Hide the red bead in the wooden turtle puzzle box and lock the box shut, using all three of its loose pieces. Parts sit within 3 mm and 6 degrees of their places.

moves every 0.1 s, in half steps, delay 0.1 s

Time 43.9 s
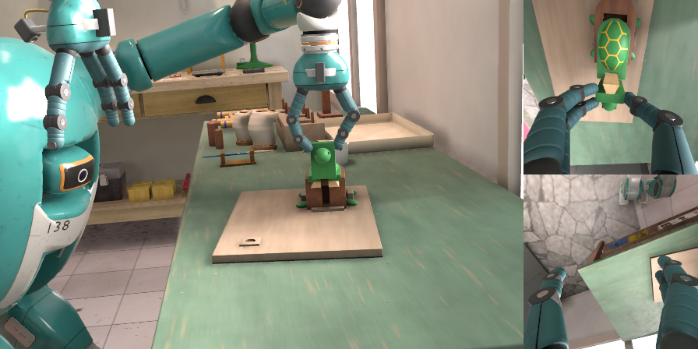C513 R447525444500600501529499596126t500425646i512574647m488574647e393487394 L522550514498600500599502489033t500525645i512475646m488476646e496498584

L500524500
L500526500
L498526501
L498526501
L500524500
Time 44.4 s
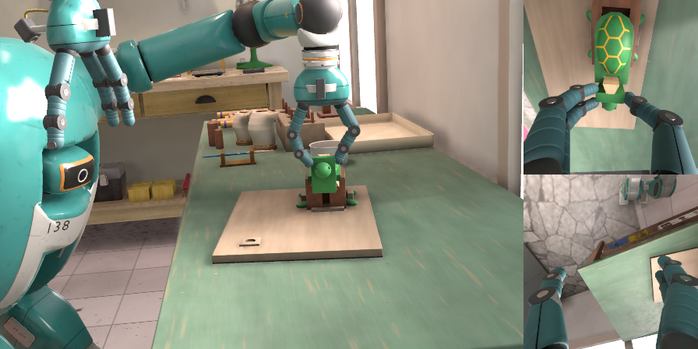C513 R447525444500600501529499596126t500425646i512574647m488574647e393487394 L522556514498600500599502489033t500525645i512475646m488476646e497501585

L500520497
L499510498
L500502500
hold
hold
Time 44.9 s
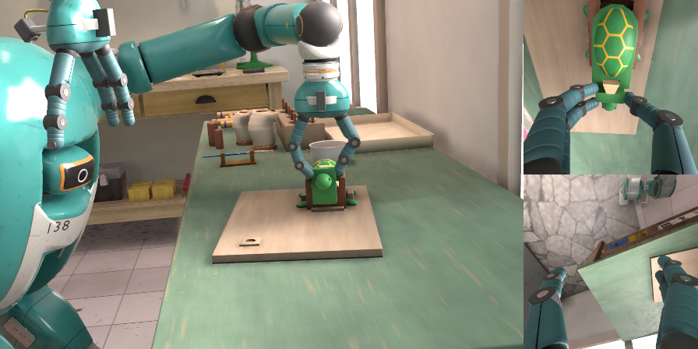C513 R447525444500600501529499596126t500425646i512574647m488574647e393487394 L522560514498600500599502489033t500525645i512475646m488476646e497502584

L500500500t500484495i500513496m500512497
Lt500495499i500505499m500504499
Lt500501500i500499500m500499500
Lt500502500i500498500m500498500
Lt500503500i500497500m500497500
Lt500503500i500496500m500496500
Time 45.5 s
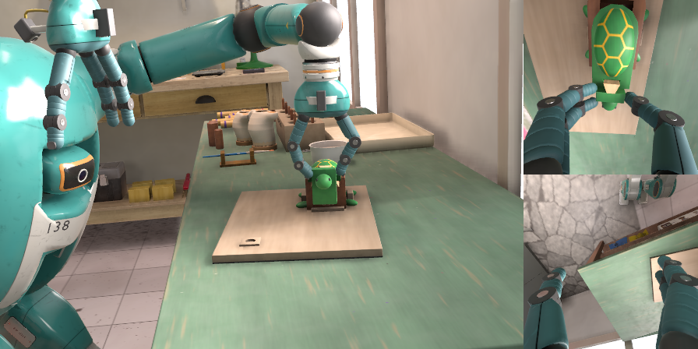C513 R447525444500600501529499596126t500425646i512574647m488574647e393487394 L522560514498600500599502489039t500528645i512472647m488473647e497502584

Lt500505500i500495500m500495500
Li500497500
hold
hold
L500498500
L500490500
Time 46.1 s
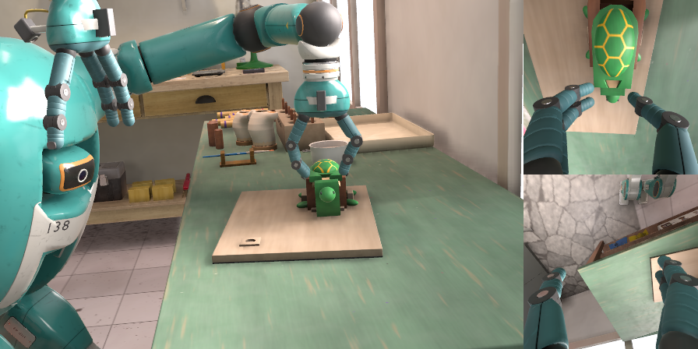C513 R447525444500600501529499596126t500425646i512574647m488574647e393487394 L522560514498600500599502489048t500533645i512468647m488468647e497502584

L498480501
L493476503
L483478508
L468486515500500497500
L459496523
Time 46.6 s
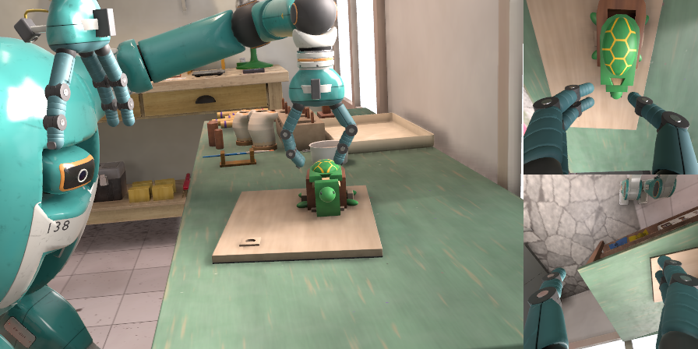C513 R447525444500600501529499596126t500425646i512574647m488574647e393487394 L519555516499600500599501489048t500533645i512468647m488468647e496500587

L465506518
L480512511
L493516503
L498518501
L500518500
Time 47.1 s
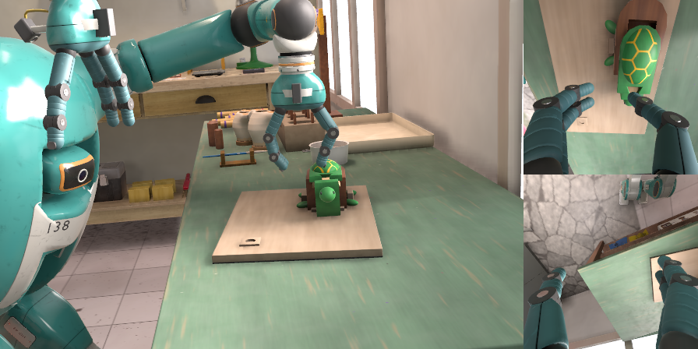C513 R447525444500600501529499596126t500425646i512574647m488574647e393487394 L514558518500600500599500489048t500533645i512468647m488468647e496500591

L500518500
L500516500
L500514500e500500500
L500508500
hold
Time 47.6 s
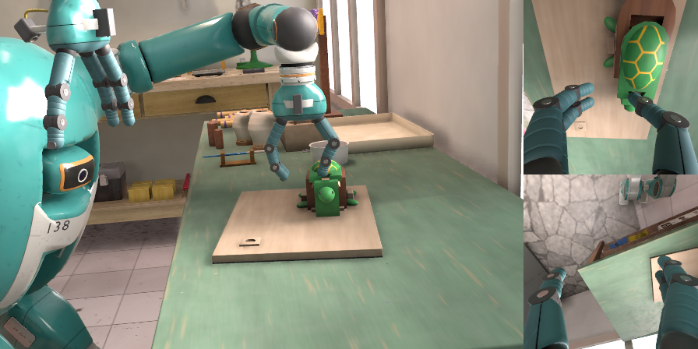C513 R447525444500600501529499596126t500425646i512574647m488574647e393487394 L514561518500600500599500489048t500534645i512468647m488468647e496501591

hold
L500492500
L498478501
L494454502t500499500
L486436508
L467434519
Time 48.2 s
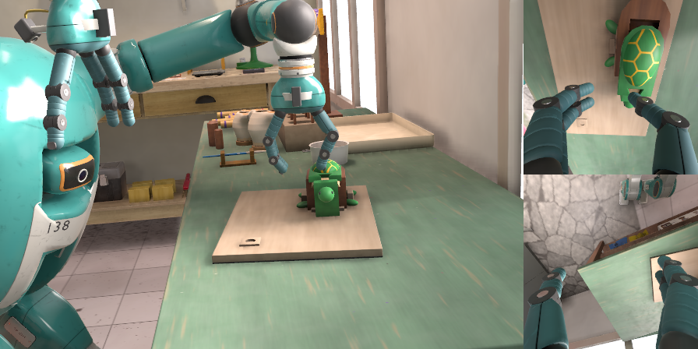C513 R447525444500600501529499596126t500425646i512574647m488574647e393487394 L513554519500600500599500489048t500533645i512468647m488468647e495497592

L448442531
L438454537
L441466535
L456478525
L474486516e488484514
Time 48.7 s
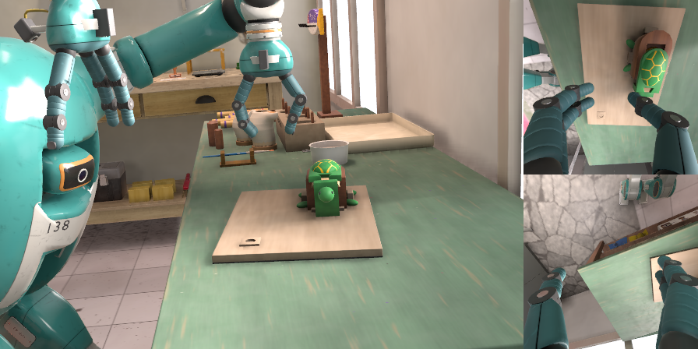C513 R447525444500600501529499596126t500425646i512574647m488574647e393487394 L499541527500600499599500489048t500533645i512468647m488468647e491492602

L489494506
hold
L500500500
hold
L502500499t500504500i500495500m500495500
L508504494500498500500t500506500i500494500m500494500
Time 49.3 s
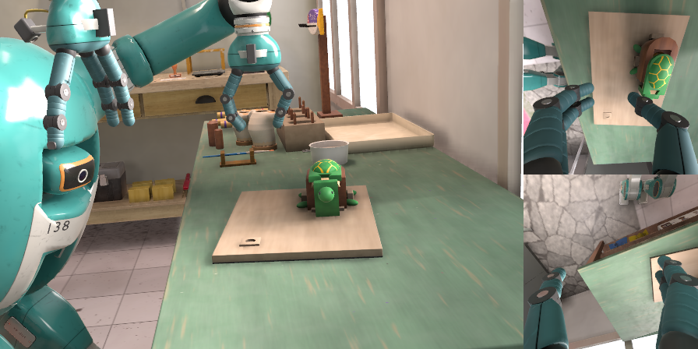C513 R447525444500600501529499596126t500425646i512574647m488574647e393487394 L496540528500600500599500489048t500533645i512468647m488468647e490490603

L518508488500496500500
L537514478500492500500i500497500m500497500
L552518469500490500500
L564524459500488500500
L572528452500484500500
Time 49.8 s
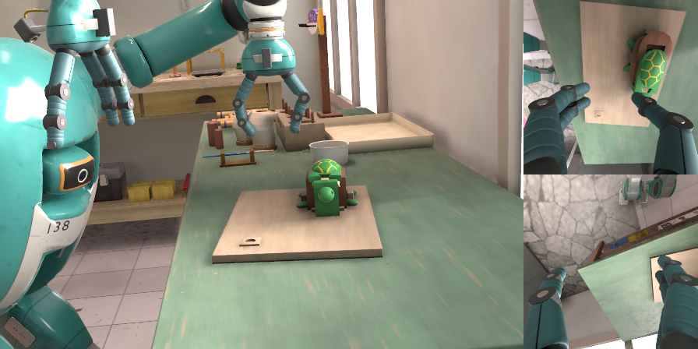C513 R447525444500600501529499596126t500425646i512574647m488574647e393487394 L506543523499600500600501496059t500539645i512463647m488463647e493493595

L572534452502484499500
L566540457500486497500
L549548468499490498500
L531554481499494498500
L514544492
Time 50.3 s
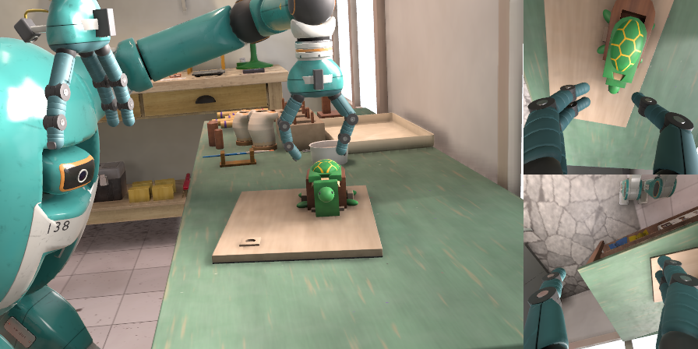C513 R447525444500600501529499596126t500425646i512574647m488574647e393487394 L522554512499600500600501508059t500539645i512463647m488462647e497500582

L503528497
L500514500
hold
hold
hold
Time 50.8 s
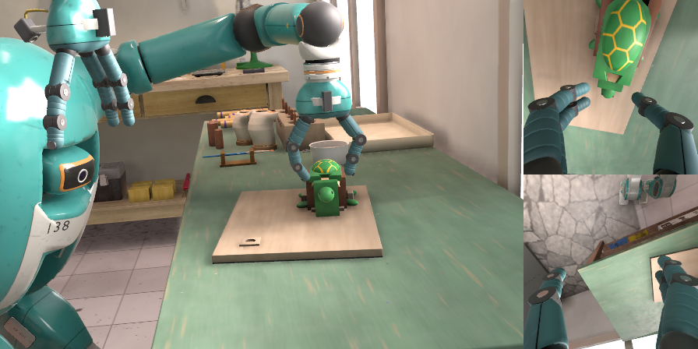C513 R447525444500600501529499596126t500425646i512574647m488574647e393487394 L523560511500600500600500508059t500539645i512463647m488462647e498502582

hold
L500508500t500495500i500505500m500505500
L499518498
L497530500t500495500i500505500m500505500
L498536501t500495500i500505500m500505500e503512500
L501532502t500495500i500505500m500505500e501508502
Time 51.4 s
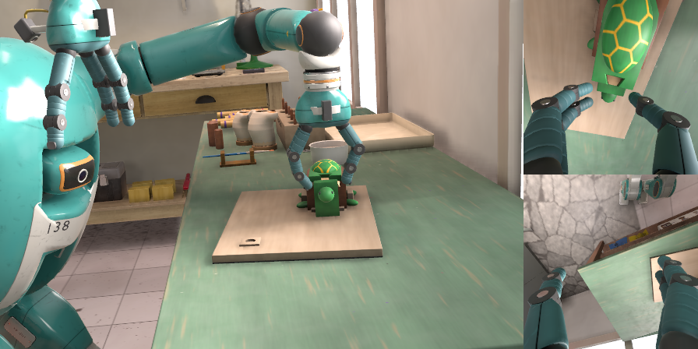C513 R447525444500600501529499596126t500425646i512574647m488574647e393487394 L523566511500600500600500508048t500533645i512468647m488468647e498504582

L500522500t500495500i500505500m500505500
Lt500495500i500505500m500505500
L500504500t500495500i500505500m500505500
Lt500495500i500505500m500505500
Lt500501500i500501500m500505500
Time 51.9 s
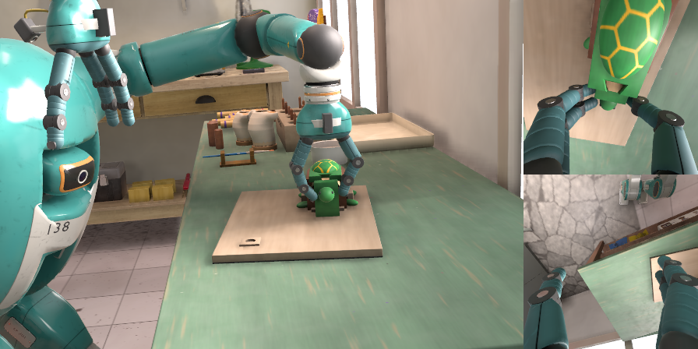C513 R447525444500600501529499596126t500425646i512574647m488574647e393487394 L523569511500600500600500508036t500527646i512473647m488475647e498505582

Lt500501500m500505500
Lm500505500
Lt500499500m500501500
L500500500t500493498i500506498m500504498
Lt500486496i500511497m500508497
Lt500482494i500514496m500512496
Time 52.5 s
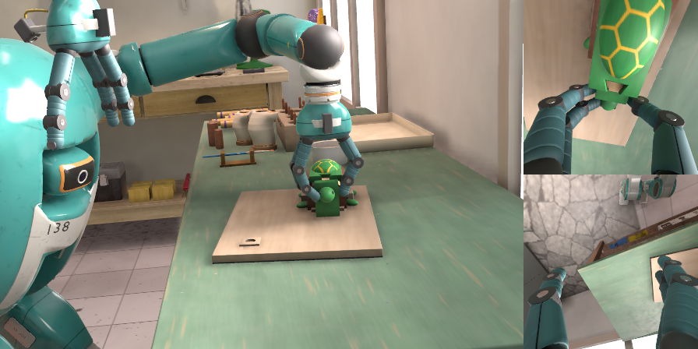C513 R447525444500600501529499596126t500425646i512574647m488574647e393487394 L523569511500600500600500508033t500527645i512475646m488479646e498505582

Lt500484495
L498494501t500484495m500512496
L498486501
L500480500
L500478500
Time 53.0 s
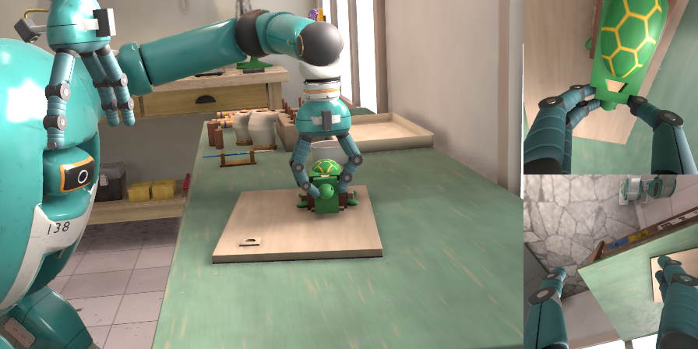C513 R447525444500600501529499596126t500425646i512574647m488574647e393487394 L523566511500600500600500508032t500526645i512475646m488479646e498504582

L500472500
L500470500
L500468500
L502470499
L502474499
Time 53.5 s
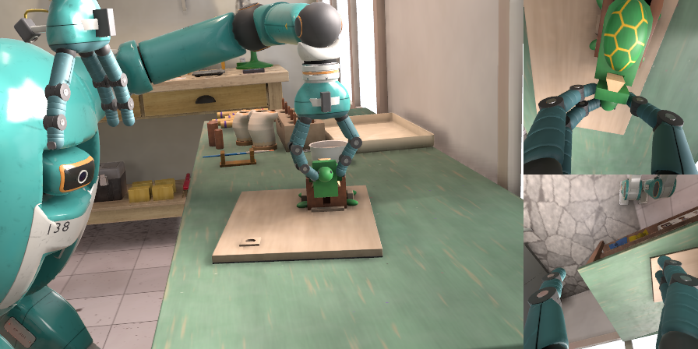C513 R447525444500600501529499596126t500425646i512574647m488574647e393487394 L523558511500600500600500508032t500526645i512475646m488479646e497501582

L500480500
L500488500
hold
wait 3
L500500503
L499500508
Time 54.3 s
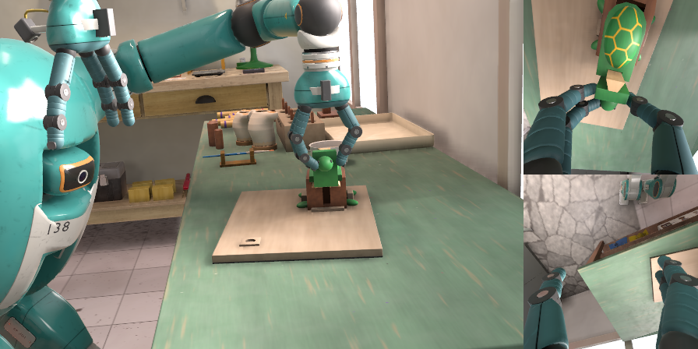C513 R447525444500600501529499596126t500425646i512574647m488574647e393487394 L523556511500600500600500508032t500526645i512475646m488479646e497500582

L500500510
L500500510501502502500
L500500510
L500500510
hold
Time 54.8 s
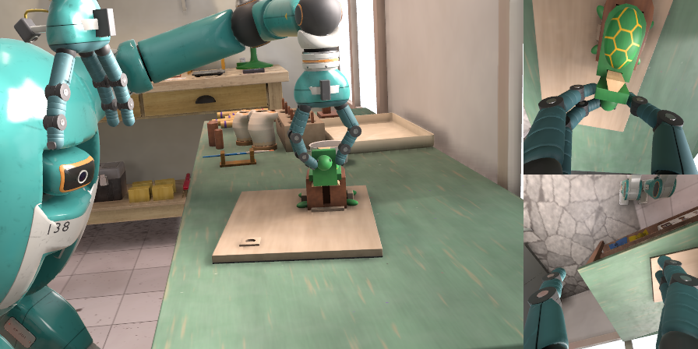C513 R447525444500600501529499596126t500425646i512574647m488574647e393487394 L523556514499600500600501507032t500526645i512475646m488480646e497500584

hold
hold
L501500504
L500500510
L501500514
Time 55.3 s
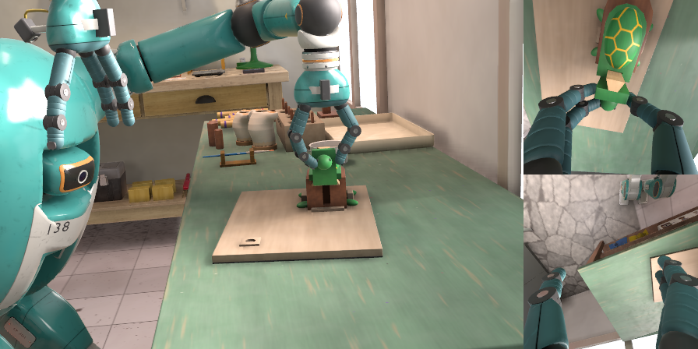C513 R447525444500600501529499596126t500425646i512574647m488574647e393487394 L523556515499600500600501507032t500526645i512475646m488480646e497500585

L501500514
L502500512
L502500509
L501500507
hold
